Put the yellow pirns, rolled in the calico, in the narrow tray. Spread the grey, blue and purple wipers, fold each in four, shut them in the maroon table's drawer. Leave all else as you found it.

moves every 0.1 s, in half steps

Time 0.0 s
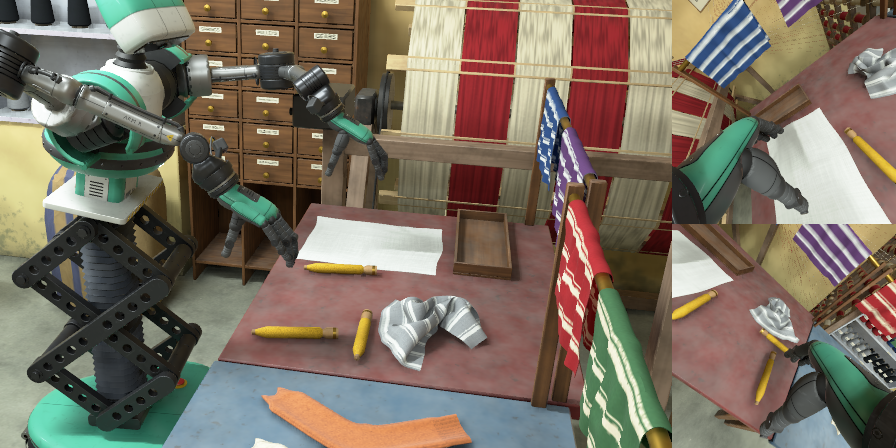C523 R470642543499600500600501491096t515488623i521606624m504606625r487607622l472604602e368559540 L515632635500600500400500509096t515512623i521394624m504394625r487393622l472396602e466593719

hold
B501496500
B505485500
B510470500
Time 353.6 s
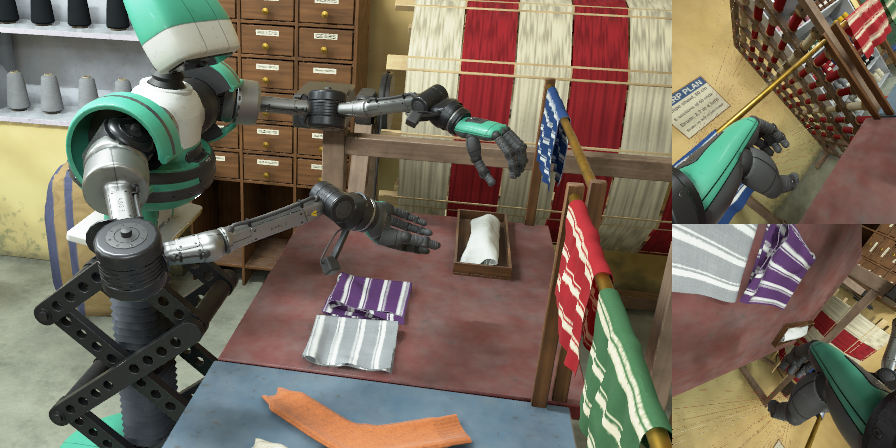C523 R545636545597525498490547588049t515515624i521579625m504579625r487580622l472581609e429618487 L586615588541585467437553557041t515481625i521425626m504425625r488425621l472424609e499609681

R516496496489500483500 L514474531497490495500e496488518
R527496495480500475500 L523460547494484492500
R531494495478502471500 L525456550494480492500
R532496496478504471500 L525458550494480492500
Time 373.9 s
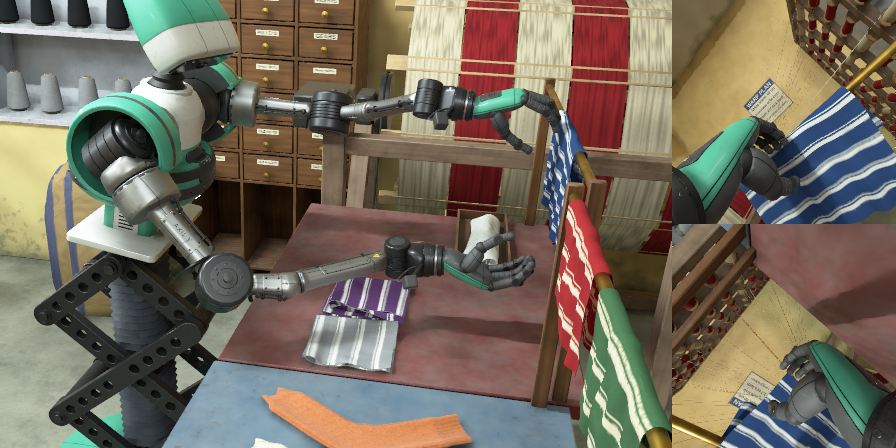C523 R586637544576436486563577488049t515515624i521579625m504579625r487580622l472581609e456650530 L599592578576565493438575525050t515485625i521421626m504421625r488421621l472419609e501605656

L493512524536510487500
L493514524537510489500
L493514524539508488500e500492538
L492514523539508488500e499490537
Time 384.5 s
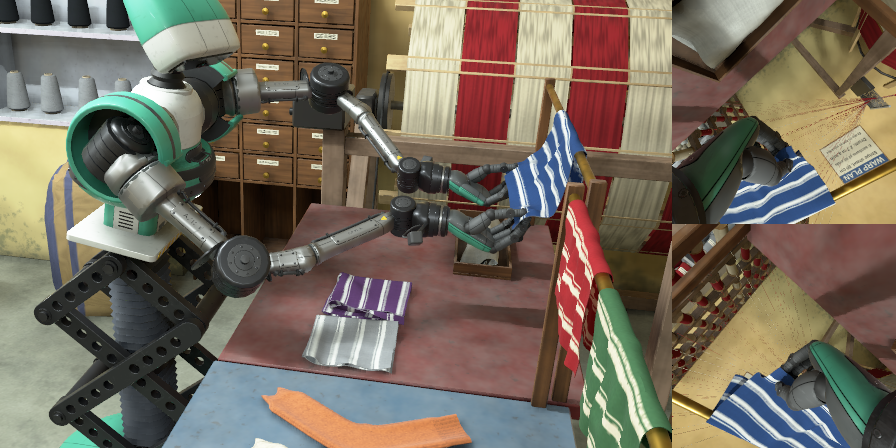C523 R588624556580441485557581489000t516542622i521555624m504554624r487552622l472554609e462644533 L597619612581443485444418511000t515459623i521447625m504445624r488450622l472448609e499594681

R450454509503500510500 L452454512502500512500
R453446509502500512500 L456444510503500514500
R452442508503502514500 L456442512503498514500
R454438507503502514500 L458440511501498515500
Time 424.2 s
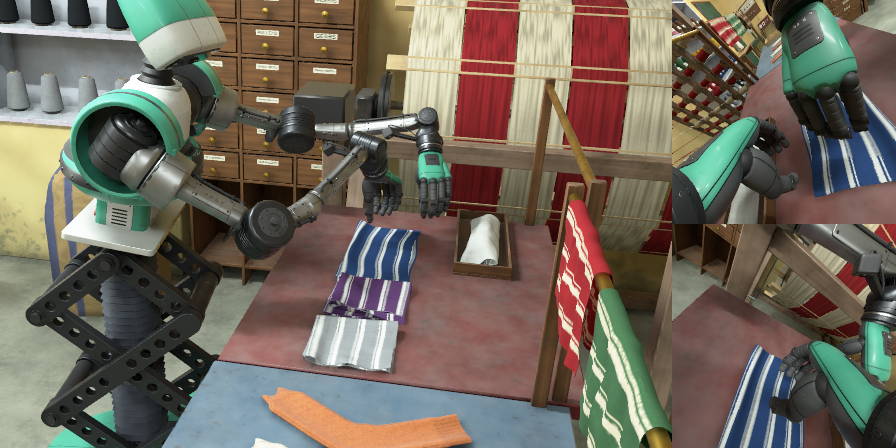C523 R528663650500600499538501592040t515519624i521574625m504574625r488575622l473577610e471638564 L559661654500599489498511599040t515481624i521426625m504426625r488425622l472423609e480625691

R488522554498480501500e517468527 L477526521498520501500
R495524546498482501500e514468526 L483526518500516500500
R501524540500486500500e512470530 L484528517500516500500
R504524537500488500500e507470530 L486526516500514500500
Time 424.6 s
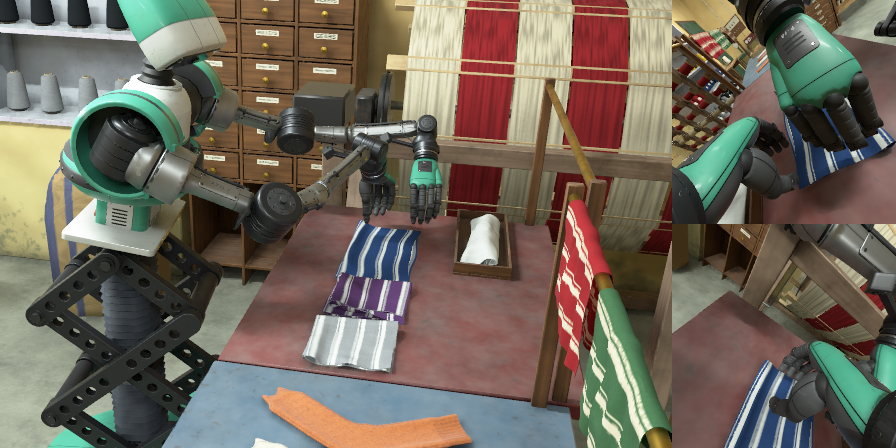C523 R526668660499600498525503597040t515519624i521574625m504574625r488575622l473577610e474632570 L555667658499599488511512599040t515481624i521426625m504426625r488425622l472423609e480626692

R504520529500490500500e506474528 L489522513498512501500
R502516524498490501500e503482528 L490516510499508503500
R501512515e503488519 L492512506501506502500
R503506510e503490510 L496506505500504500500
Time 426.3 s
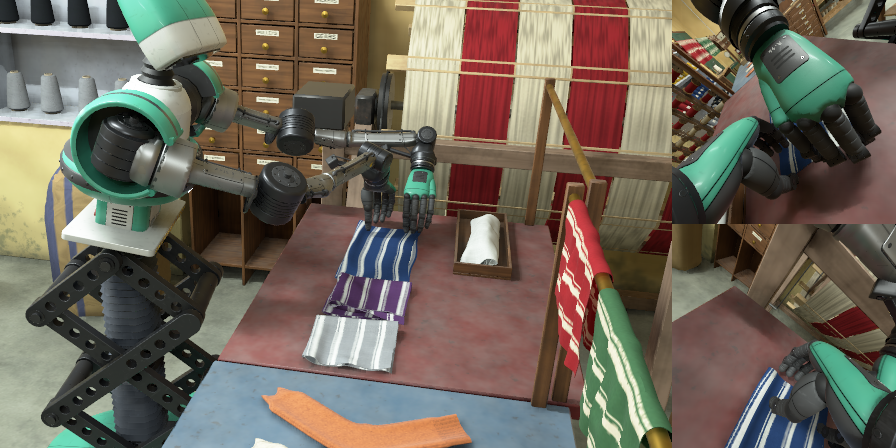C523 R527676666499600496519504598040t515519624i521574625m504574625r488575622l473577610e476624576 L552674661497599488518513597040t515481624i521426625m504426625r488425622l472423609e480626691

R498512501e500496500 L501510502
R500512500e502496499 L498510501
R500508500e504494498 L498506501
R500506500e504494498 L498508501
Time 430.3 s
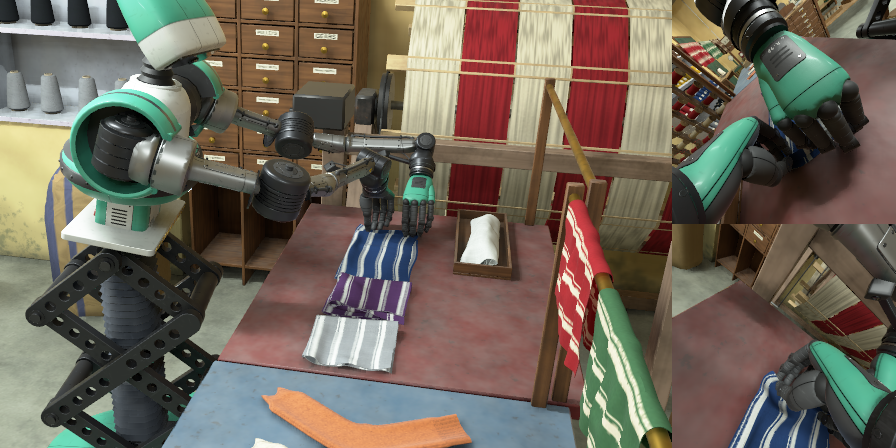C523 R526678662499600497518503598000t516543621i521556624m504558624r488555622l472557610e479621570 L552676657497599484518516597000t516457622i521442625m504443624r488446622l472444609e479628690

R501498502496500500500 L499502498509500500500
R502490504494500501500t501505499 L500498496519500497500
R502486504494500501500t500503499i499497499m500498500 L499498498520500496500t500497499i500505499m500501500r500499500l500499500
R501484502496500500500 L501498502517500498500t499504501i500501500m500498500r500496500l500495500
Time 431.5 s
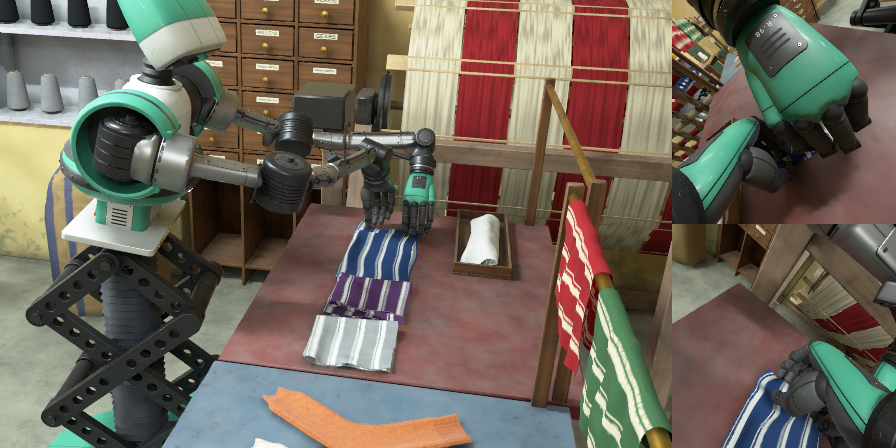C523 R526674662498600492518509598019t515530624i521563625m504564625r488564621l472566610e479618572 L552676659499600499518501598019t515470624i521436625m504436625r488436622l472434609e479628691

Rt500493500i500508500m500507500r500508500l500507500 L500500504497500499500t500505500i500496500m500494500r500495500l500495500
R499500498498500501500t500498500i500502500m500502500r500502500l500502500 L500500504t500502500i500498500m500498500r500498500l500498500
Rt500493500i500506500m500506500r500507500l500507499 L500500504498500501500t500504500i500496500m500496500r500496500l500496500
R499500498t500494500i500505500m500506500r500505500l500506499 L500500504498500501500
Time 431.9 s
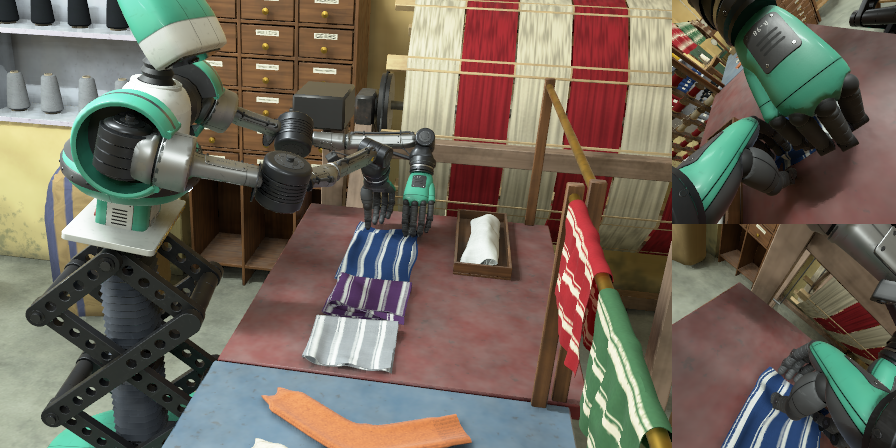C523 R526674662498600491518509598029t515525624i521569625m504569625r488570622l472572610e479617572 L552676660500600497518503598027t515474624i521432625m504431625r488431622l472430609e479628692

R499504498502500499500r500505500 L501500502496500500500
R499508498505500497500i500503500 L501500502494500501500t500502500
R499512498506500499500 L501502502494500501500i500499500
R499512498506500499500 L498502501494500501500
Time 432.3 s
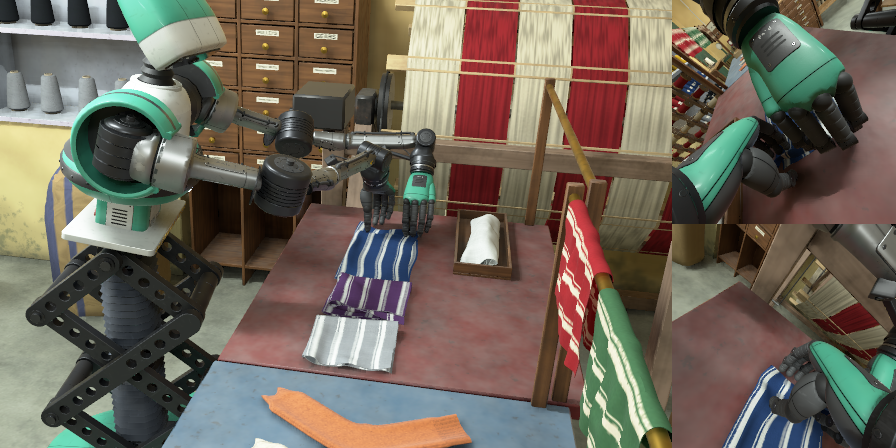C523 R526675662499600494518507598040t515520624i521574625m504575625r488575622l472577609e479619571 L552676660499600494518507598032t515477624i521430625m504429625r488429622l472427609e479628691

R499512498506500499500 L498502501494500501500
R499512498508500498500 L499504503494500501500r500499500l500499500
R500512500508500498500 L501504502494500501500
R500512500506500499500t500502500i500498500m500498500r500498500l500498500 L498506501495500503500t501499500i500501500m500501500r500501500l500501500
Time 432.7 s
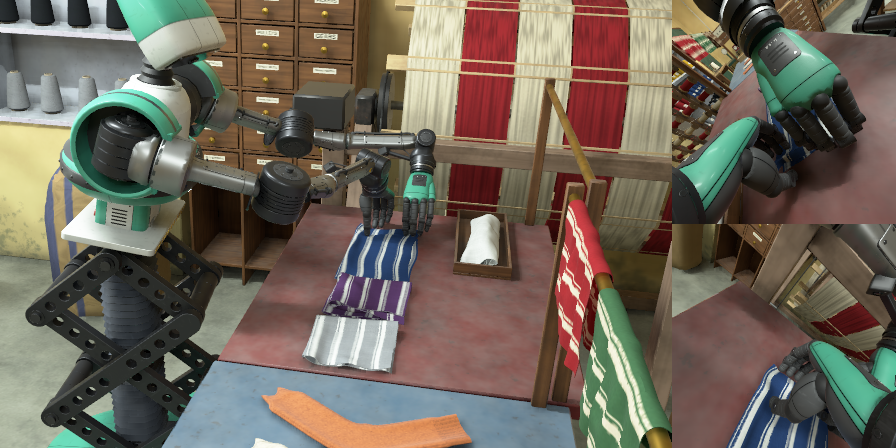C523 R526677662500600499519501598040t515519624i521574625m504575625r488575622l472577609e478622568 L552676660499599489518511598033t515477624i521429625m504429625r488428622l472427609e479627691

R501508497t500505500m500499500r500495500l500494500 Lt501497500r500503500l500502500
Rt501511499i500495500m500498500 L499506498496500502500t501492499i500504499r500504500l500503500
R501508497t501516497i500493498m500497499r500496500 L500508496t502487498i500506499m500502500
R501508497t501515497i500493498m500496499r500497500l500498500 Lt502490498r500503500l500503500
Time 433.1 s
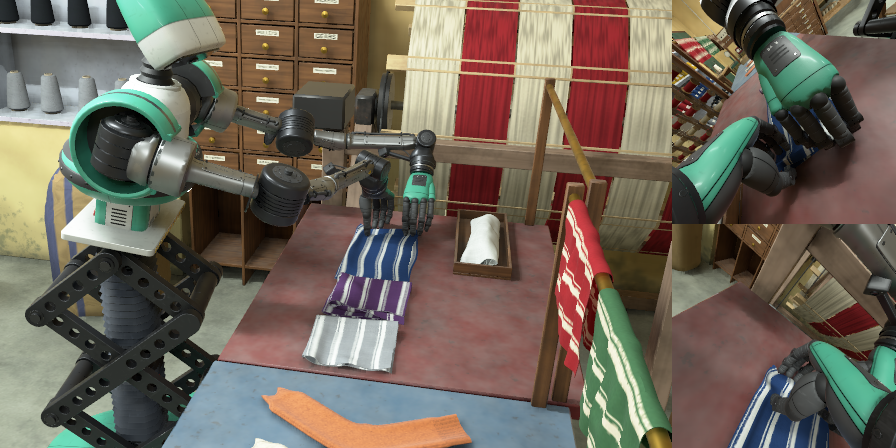C523 R526678661500600500519500598030t515526624i521570625m504573625r488570622l472571609e478622568 L552676660498599487518513597025t515471623i521433624m504430625r488432622l472429609e480627690

R500508496t501512498i500494499m500496500r500497500l500497500 L500506496496500502500t501492498i499504499m500503499
R500506496m500497500 L498502496t501493498i499504499m500504499r500504500l501505500
R500504496i500496500m500497500r500497500l501497500 L497502495496500500500
R500506496t501506498i500495499m500496499r500497500l501497500 Li500503500m500503500r500503500l500504500
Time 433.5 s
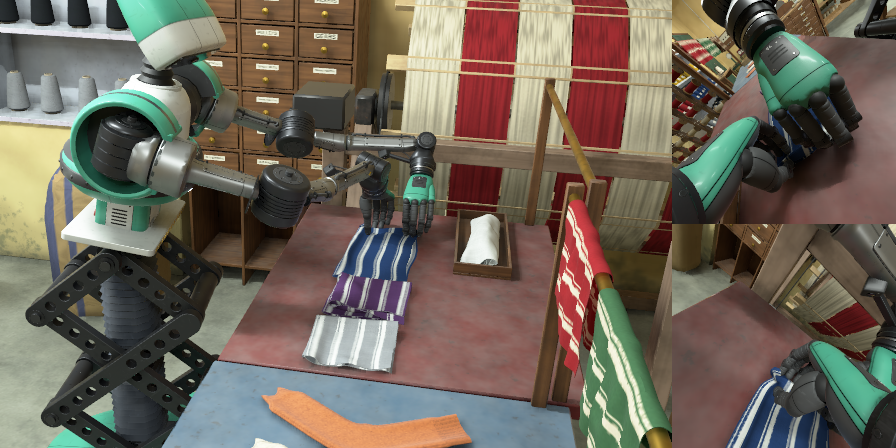C523 R526678661500600500518500598018t516534622i521567625m504569625r488567622l472568609e478622567 L552676659497599486518515597011t516462621i520438623m504435624r488436622l473434609e480627690

R498506496500500500500t501506498i500494499m500496499r500496500l500497500 L501500497t500498500i500502500m500502500r500503500
Lt500498500i500502500m500502500l500502500
Rt500503500m500498500l500498500 Lt500497500i500502500m500502500r500502500l500502500
Rt500501500r500499500 Li500502500m500502500r500502500l500502500
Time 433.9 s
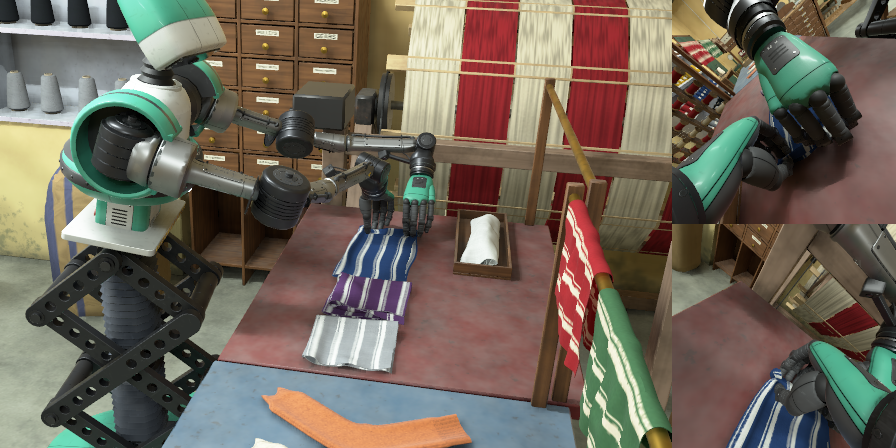C523 R526678661500600501518499598011t516538621i521562624m504566624r488563621l472565609e478623566 L552676659497599485518515597006t517460621i520440624m504437624r488439622l472437609e479627690

Rt500500501i500499500r500499500l500498500 Lm500502500r500502500l500502500
Rt500498501r500498500 Lt499500500r500502500l500502500
Rt500497502i500500501l500498500 Lt499503501i500500501r500502500l500502500
Rt500501500i500498500m500498500 Lt499504502i500499501r500501500l500501500
Rt500505499i500496499m500497500r500499500 L499500498t499508503i501496501m500499501r500497500l500497500
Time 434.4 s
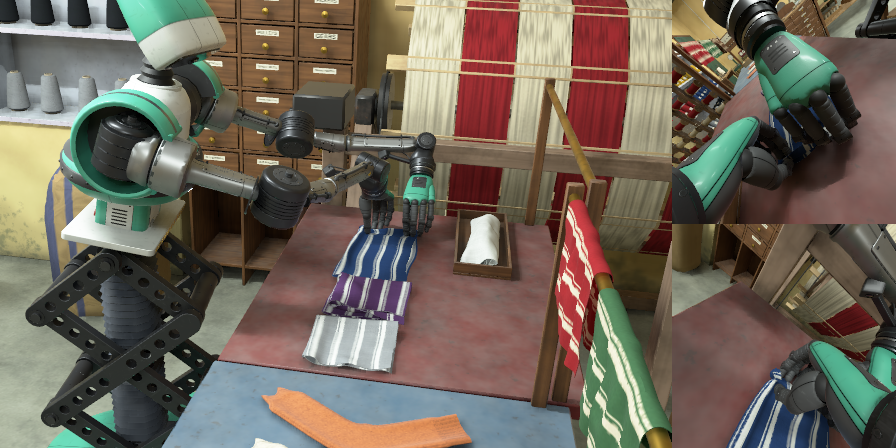C523 R526678661500600500518499598010t516538622i521562624m504564624r488561621l472563609e478623566 L552676658497599485518515597006t516461622i520441624m504439624r488441622l472439609e480627690

Rt500506498i500495499m500497500r500498500l500499500 L498500496t499505502i501498501r500501500l501500500
R502506499m500497500 L498502496t500499500i500502500m500501500l500502500
Rt501505499r500498500l500498500 L501504497t501492497i500506498m500503499
R501504502i500496499m500498500 L501504497t501490497i499507498r500502500
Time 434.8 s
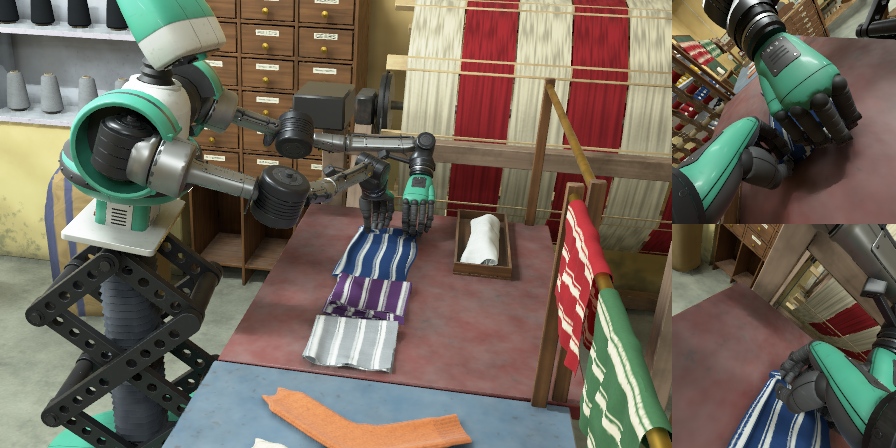C523 R526678661500600500518499598006t516540622i521559624m504562624r488559621l472561609e478623566 L552676658497599485518515597003t516459622i521443624m504440624r488442622l472441609e479628690

Rt501506498 L500502496l500501500
Ri500496499m500497500r500499500l500499500 L500500496
Rl500499500 Lm500502500r500501500l500501500
Rr500499500 Lt501494498i500504499
Rt500506498i499496499r500499500l500499500 Lr500501500l500501500
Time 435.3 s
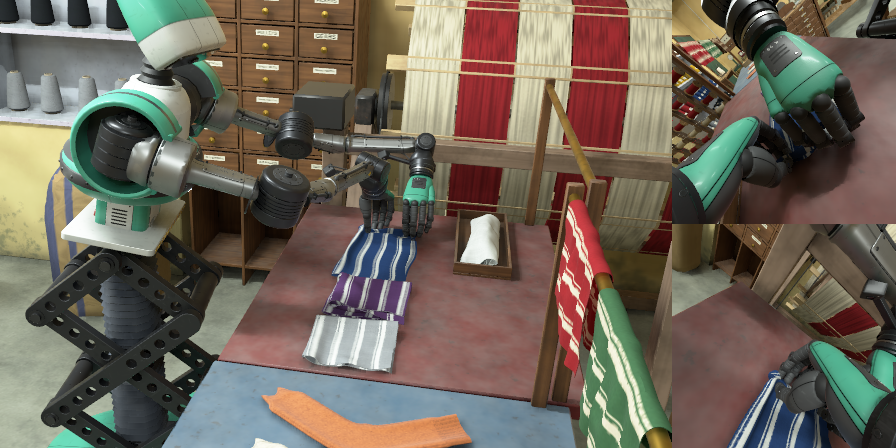C523 R526678661500600501518499598004t516540622i521559624m504561625r488557621l472559609e478622566 L552676657497599485518515597001t516458622i521443624m504441624r488444622l472442609e479628690

Lr500501500
Rr500499500 Li500505499m500502500r500501500l500501500
Rt501507498i500495499 Lr500501500
Lt500493498
Rm500497499r500499500l500499500 L500502500i500505498m500502499r500501500l501501500
Rt501508498 Lr500501500
Rr500499500 Ll500502500
Ri500495498r500499500 Lr500501500
Ri500494498m500496499l500499500 Lt500493497
Rt500508497r500499500
hold
Rr500499500
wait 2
L502500499
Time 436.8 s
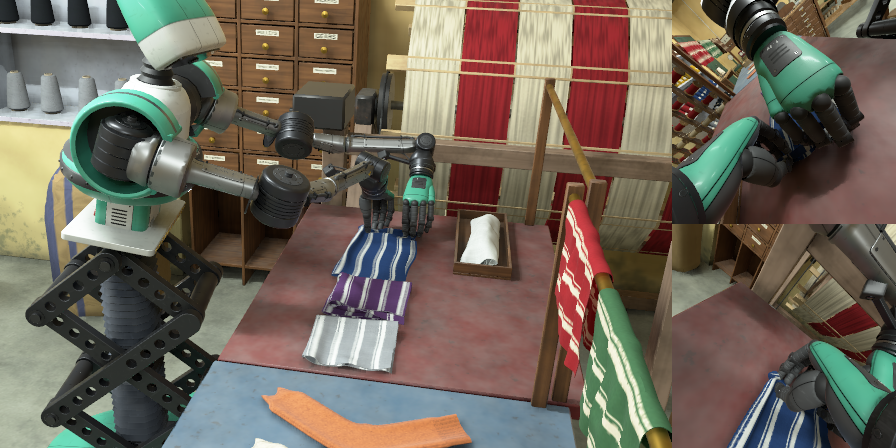C523 R526678661500600501518499598003t516540623i521558625m504560625r488555622l472557609e478622566 L552676657497599485518516597000t516458622i521443625m504442624r488446622l472445609e479628690

R501502497 L501498497
R500496496 L500492496
R501490493500500500500e503490489 L499486494
R499482489 L498478492502500499500
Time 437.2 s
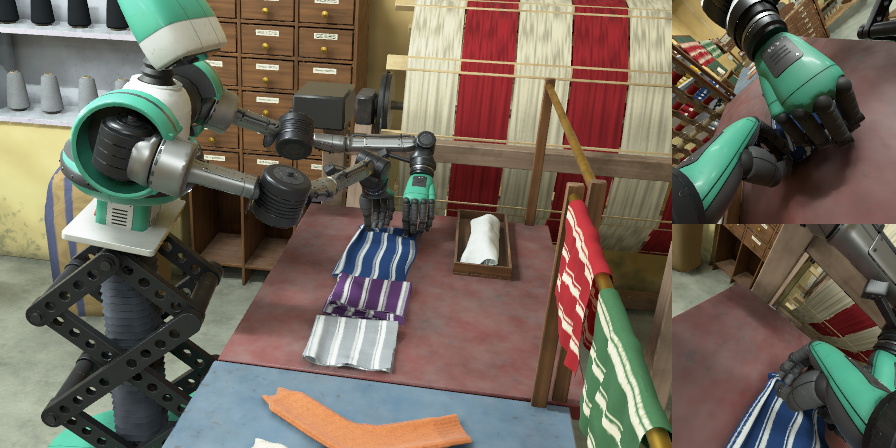C523 R526676660501600500518499598001t516542622i521557624m504558625r488555622l472557609e479622565 L552675656497599485518515597000t516458622i521444625m504442624r488446622l472445609e479628690

R496476488l500499501 L496474488
R495470487503500501500 L496470484503500501500
R495468482r500499500 L496468480504500500500
R494466472504500500500 L496466471506500499500
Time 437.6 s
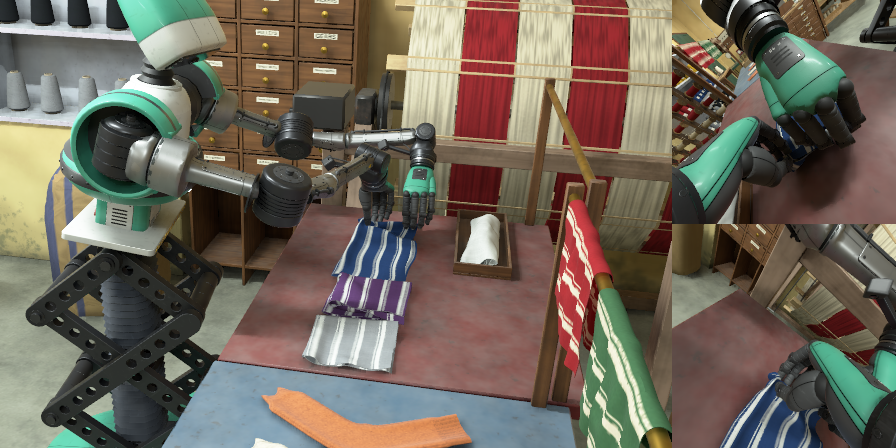C523 R525671657500600502518498598001t516542622i521557624m504558624r488555622l472556610e479620561 L551668653498599488518513598000t516458622i521444625m504442624r488446622l472445609e479629691

R492466464 L492466464508500498500
R489466458504500500500 L489466458508500498500
R488468456504500500500 L489468454508500498500e503496496
R489472454504500500500 L489472449508500498500e505494493
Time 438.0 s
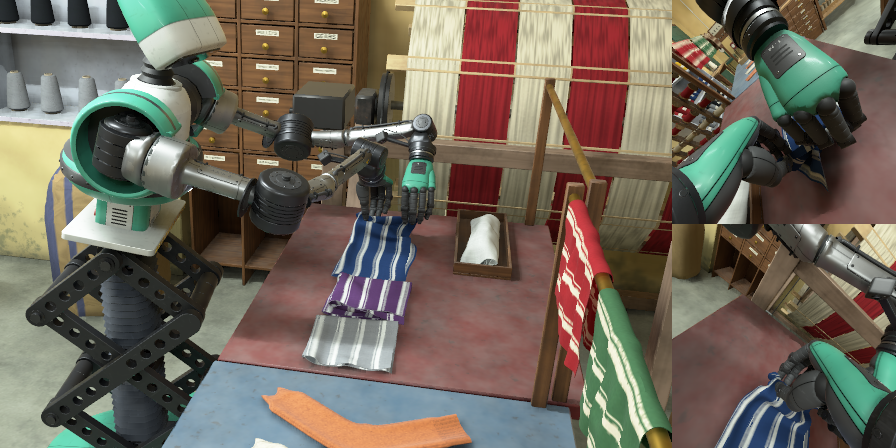C523 R523664648501600505519495598001t516542622i521557624m504558624r488554622l472556610e479619550 L549662644499600494518507598000t516458622i521444625m504442624r488446622l472445609e478629690

R487474450504500500500 L488474448508500498500
R487482446504500500500e488494439 L486480444509500500500
R485486442504500500500 L486484440509500500500
R486492440 L487492437508500498500
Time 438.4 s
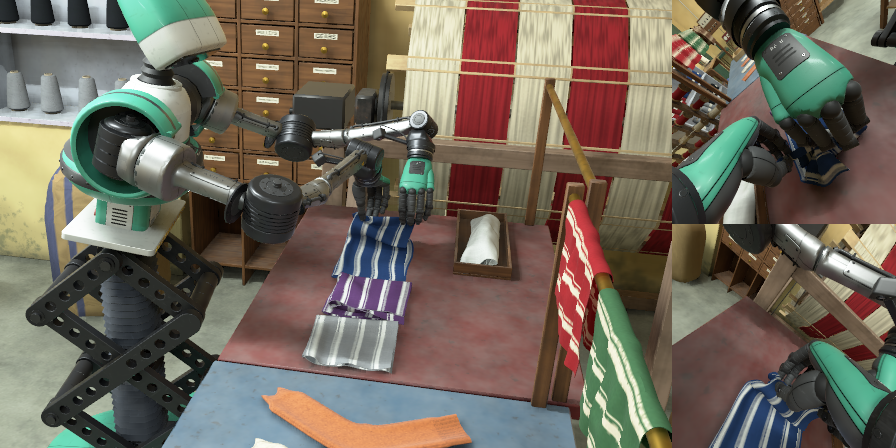C523 R520660637502600509519491598001t516542622i521557624m504558624r488554622l472556610e476618538 L546658633500600500518500598000t516458622i521444625m504442624r488446622l472445609e480629687

R486498440504500500500 L486498440508500498500
R485506442504500500500 L486506440508500498500
R486512444504500500500 L486510440508500498500
R487516446504498500500 L485516442510500497500
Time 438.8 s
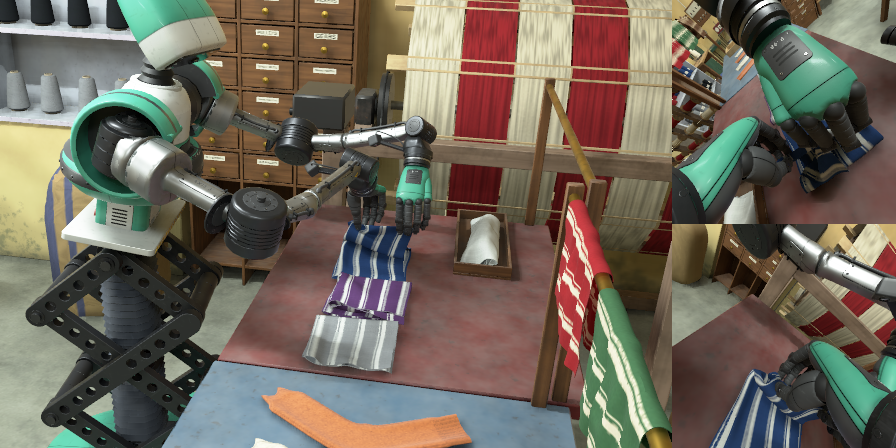C523 R518662626503599512519488597001t516542622i521557624m504558624r488554622l472556610e471620526 L544660621501600506518494598000t516457622i521444625m504442624r488446622l472445609e480629681

R488520448504498500500 L487518446510502497500
R487522450504500500500 L489520449508500498500
R489524454 L490522451508500498500
R490524460503500501500 L488524456506500499500
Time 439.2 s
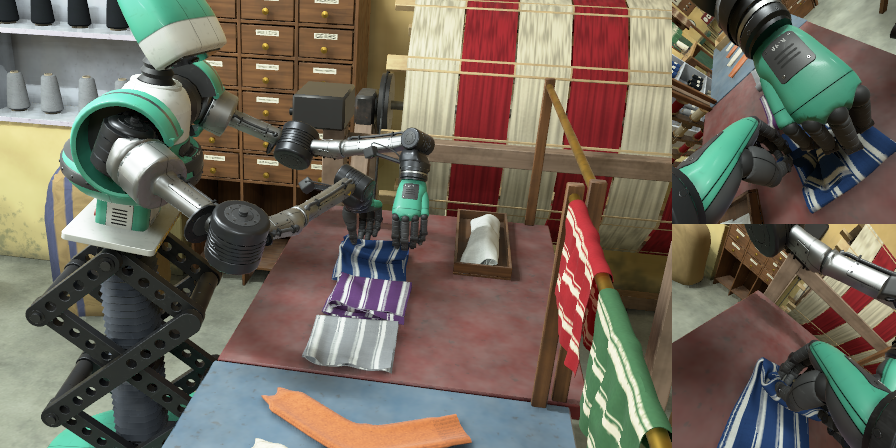C523 R515666616503599515518485597001t516542622i521557624m504558624r488554622l472556610e464622518 L541664611502599513519487597000t516457622i521444625m504442624r488446622l472445609e481630674

R493524465e477502474 L492522464506500499500
R492522472503500501500 L494522472504500500500
R494522476 L494520476504500498500
R496520480 L494522480
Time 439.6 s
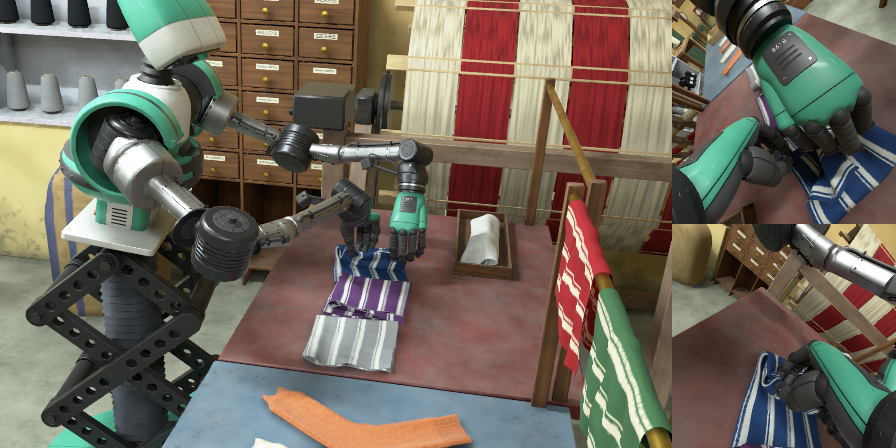C523 R514671610503599516519484597001t516542622i521557624m504558624r488554622l472556610e460623513 L540669605503599516518484597000t516457622i521444625m504442624r488446622l472445609e481630670

R495520482502500499500 L494520480502500499500
R496516484 L496516484t501493498
R497514486 L497512486502500499500
R498508492 L500508491
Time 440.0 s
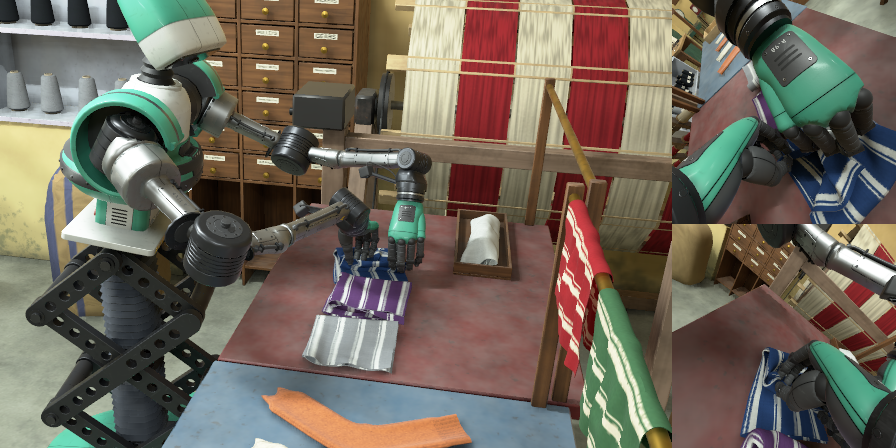C523 R513674608503598517519483597001t516542622i521557624m504558624r488554622l472556610e457624511 L539672602503599517518483597000t516457622i521443625m504442624r488446622l472445609e480631667

R500506496 L499506494
Li499506498m501503499
hold
hold
Lm500503499
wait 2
L498498501r500501500
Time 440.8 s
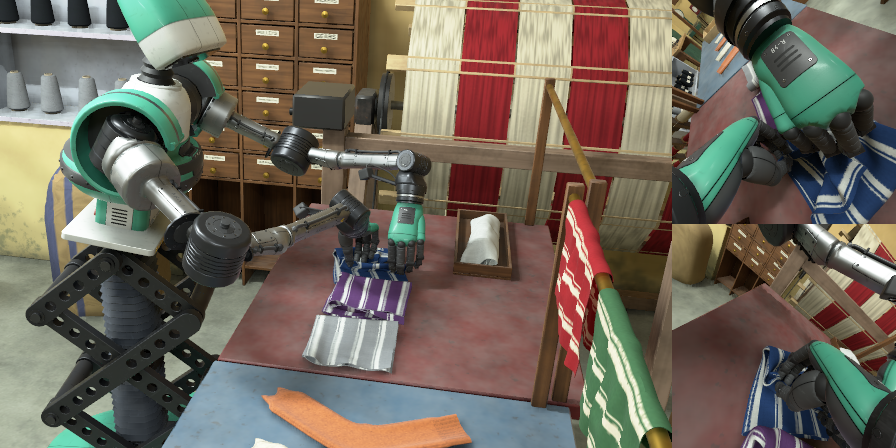C523 R513674607503598517519483597001t516542622i521557624m504558624r488554622l472556610e457625511 L539672601503599517518483597000t516457622i521443625m504442625r488446622l472445609e480631666

hold
hold
L500498500
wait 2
R499500498498498501500
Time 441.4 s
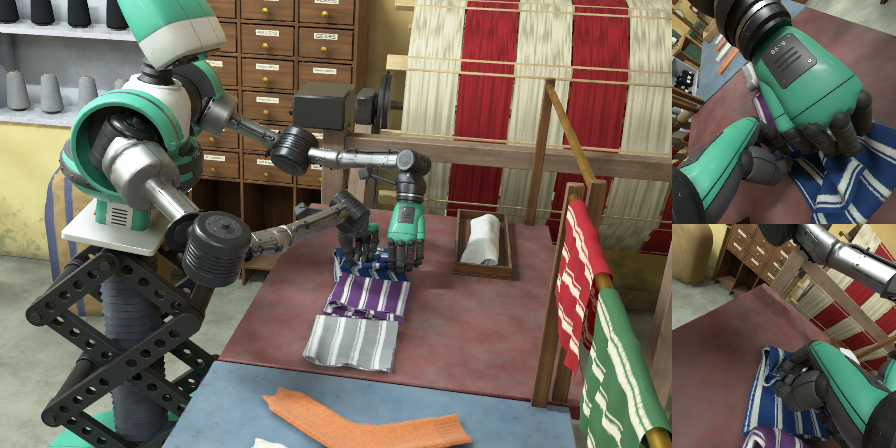C523 R513674607503598517519483597001t516542622i521557624m504558624r488554622l472556610e457625511 L539672602503599517518483597000t516457622i521443625m504442625r488447622l472445609e480631667

R498498496497496499500 L500500500497498499500
R499496494494494501500 L501498502494494501500
R498494492491492500500 L500498504489490501500
R498492492489488501500 L499496503487488500500
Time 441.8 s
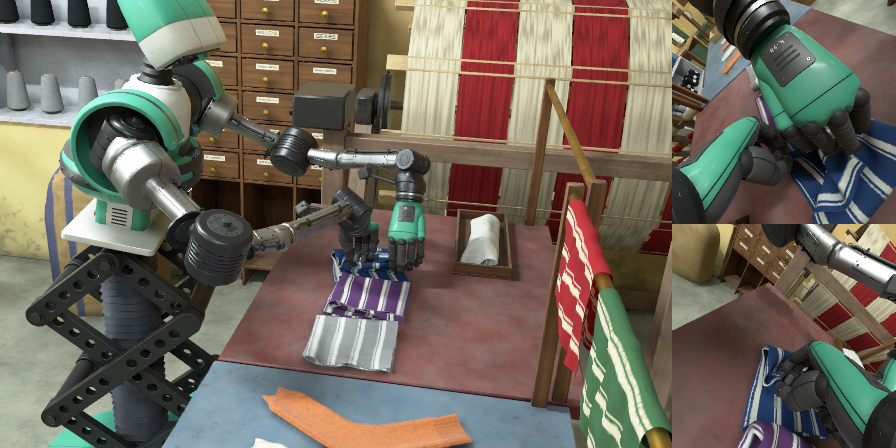C523 R513674606502599513515486598001t516542622i521557624m504558624r488554622l472556610e458624512 L539672602502599513515487598000t515457622i521443625m504442625r488447622l472445609e480632668

R497492490488486502500 L499498503487488500500
R498492488486486503500 L499498503485488501500
R499494485485488501500t501507497 L500498504485488501500
R498496488487488500500 L500498504485488501500
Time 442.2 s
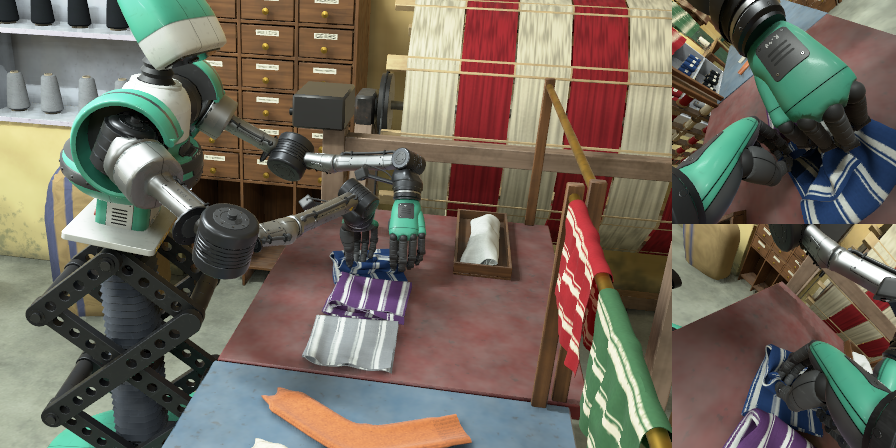C523 R513673603500600504506496600001t516542622i521557624m504558624r488554622l472556610e460622513 L539672602501600503506497600000t516457622i521443625m504442625r488447622l472445609e477637673

R498496488488488499500 L501496502487488500500
R498498488489488501500 L499498503488488502500
R498500488489490501500 L499498503489490501500
L499498503491492500500
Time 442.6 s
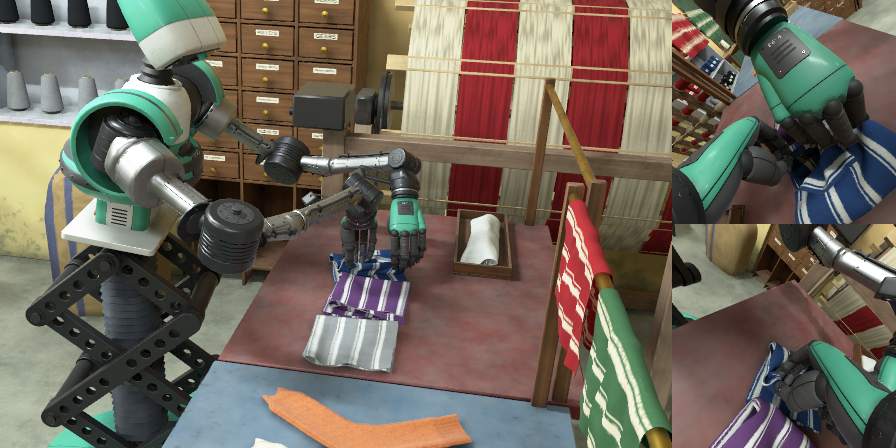C523 R513672600500600497498503600001t516542622i521557624m504558624r488554622l472556610e462620515 L539671602500600494498506600000t516457622i521443625m504442625r488447622l472445609e475640676

R498500496496496500500
L500498500497498499500
L500500500
hold
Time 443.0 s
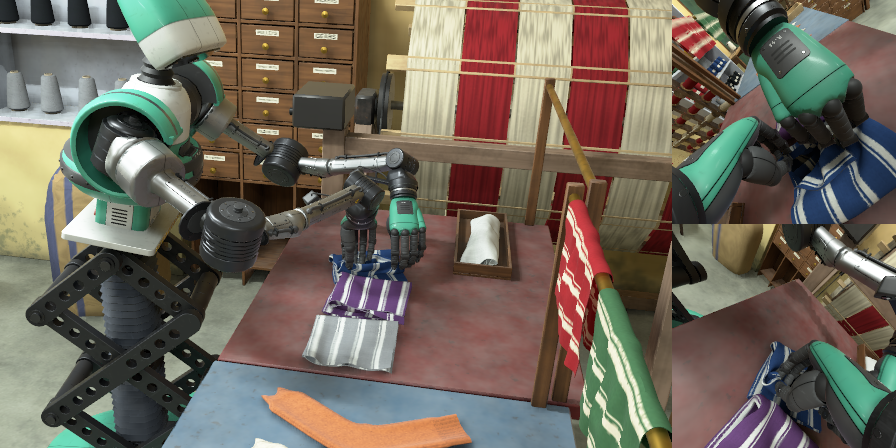C523 R513672600500600495496505600001t516542622i521557624m504558624r488554622l472556610e462620515 L539671602501600491496509600000t516457622i521443625m504442625r488447622l472445609e474641677

hold
R498496501 L500496500
R499492503 L501494502
R498486505502502499500 L500486504
R498480508 L499482507503502501500
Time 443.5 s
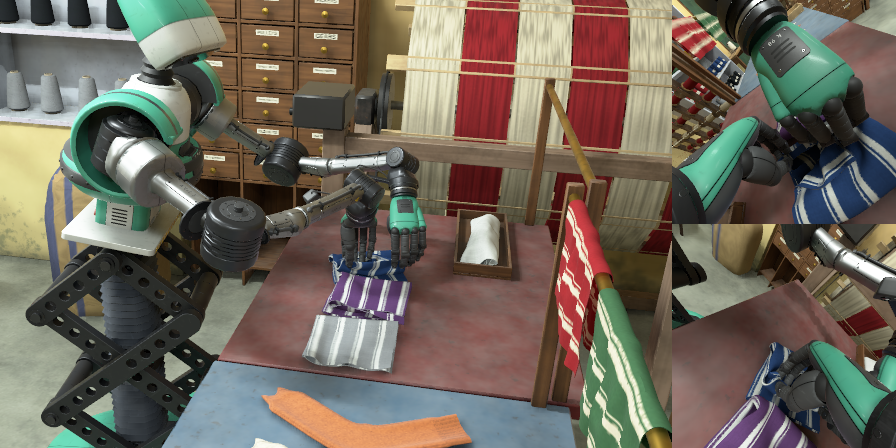C523 R512671600500600495496505600001t516542622i521557624m504558624r488554622l472556610e463620515 L539670603500600491496509600000t516457622i521443625m504442625r488447622l472445609e474641677

R498474513502504499500 L499474507
R499468514t501507498 L499470507503504501500
R500464521501504502500e512482505 L499466512503504501500
R500464525503504501500 L500466518504504500500
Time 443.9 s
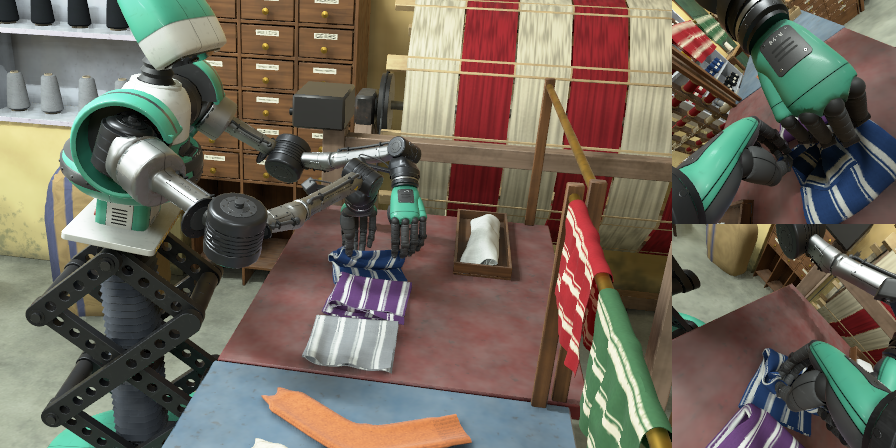C523 R512665603500600496498504600001t516542622i521557624m504558624r488554622l472556610e464617516 L539664604500600493499507600000t516457622i521443625m504442625r488447622l472445609e476639678

R501466531503506501500i499494498 L502466524504504500500e510480515
R504468537503506501500t501508497 L504466529504506500500
R506470542502506499500m501498499 L504470534503506501500
R507472546502506499500 L505472536503506501500
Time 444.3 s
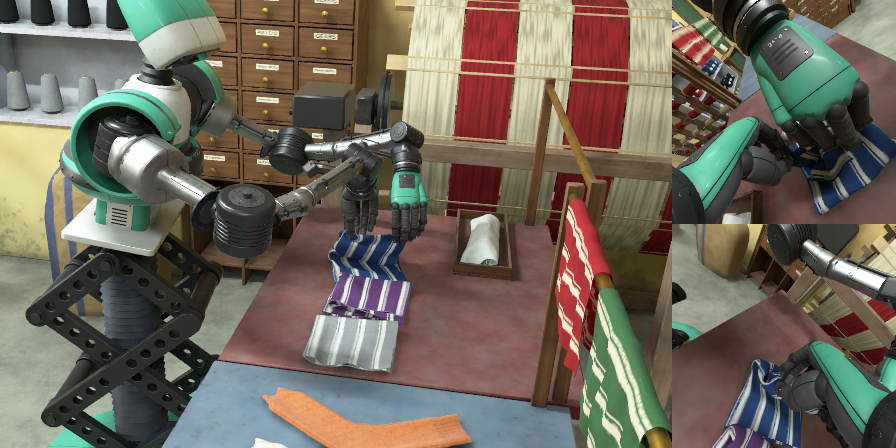C523 R513659610500600497502503600001t515542622i521557625m504558624r488554622l472556610e467615519 L540658610500600496502504600000t516457622i521443625m504442625r488447622l472445609e478635681

R508474545504506498500 L507474539504506500500
R508474545504506500500 L507474539504506500500
R508478545503506501500 L507476539503506501500
R508482545502506499500 L508480541503506501500
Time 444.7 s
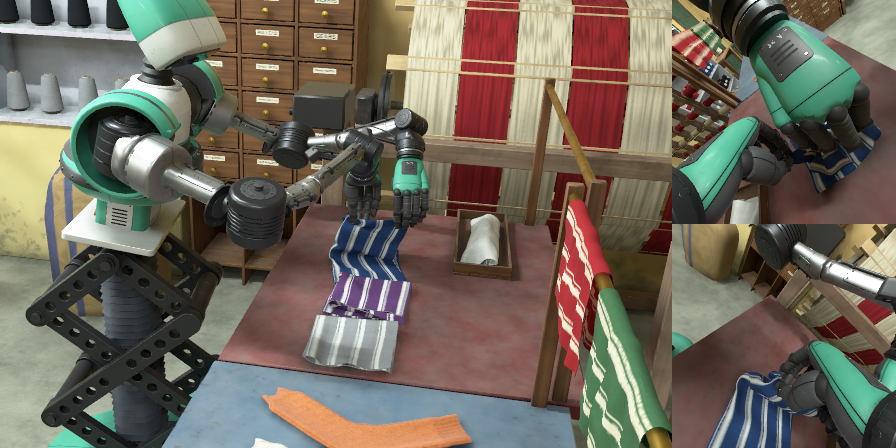C523 R515654620499600499507501600001t515542622i521557625m505558624r488554622l472556610e472614526 L541653618500600498506502600000t516457622i521443625m504442625r488447622l472445609e479632683

R508488545502506499500 L508484541503506501500
R510492544502506499500 L510490540502506499500
R510496544500506500500 L510494540502506499500
R512500544e516490534 L510496540500506500500
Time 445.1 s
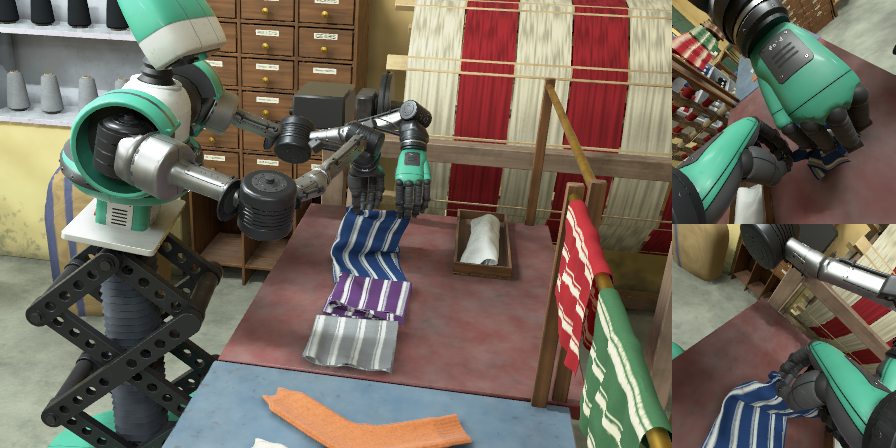C523 R517652629500600500511500599001t515542622i521557625m505558624r488554622l472556610e475613533 L543651626500600500511500599000t516457622i521443625m504442625r488447622l472445609e479629686

R511500542500504500500 L510498536500506500500
R510500540502506499500 L510502536
R509502534 L509502529501504502500
R505502527500504500500 L507500526501504502500
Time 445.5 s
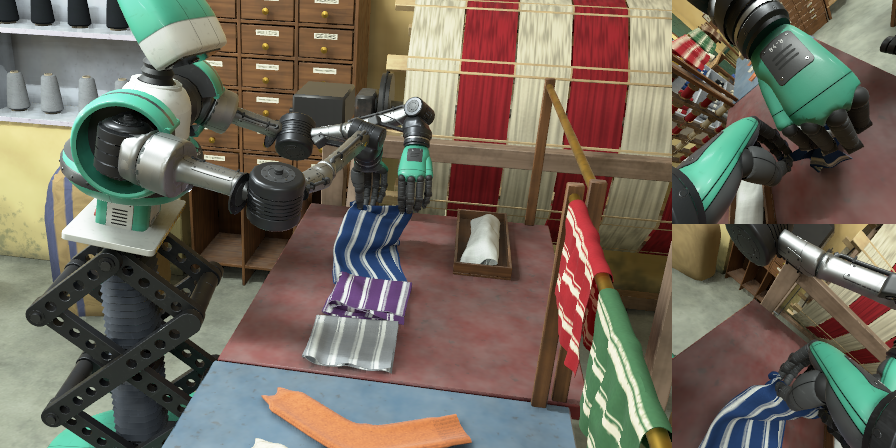C523 R519653637499600500514500599001t515542622i521557625m505558624r488554622l472556610e478612540 L545651634500600500514500599000t516457622i521443625m504442625r488447622l472445609e480628688

R505500518 L504498516
R503500510 L501500511
R500500504 L500500504
R499500503501500497500
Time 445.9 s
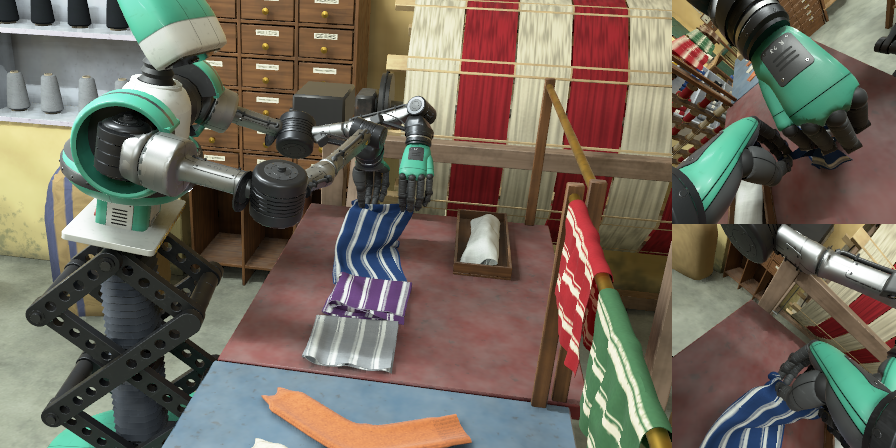C523 R520653639499600500515500599001t515542622i521557625m505558624r488554622l472556610e479612542 L546651636500600500515500599000t516457622i520443625m504442625r488447622l472445609e480627689

hold
hold
hold
hold
